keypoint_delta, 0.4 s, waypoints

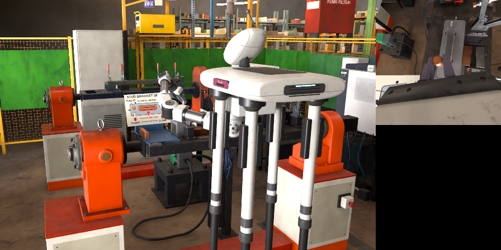R -25 410 2322, 52 74 42, 64 -2 -76, 21. Base. Camera 1602, 0 24 97, 100 0 0

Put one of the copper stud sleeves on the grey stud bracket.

R640516575546499438507500464 B500500500
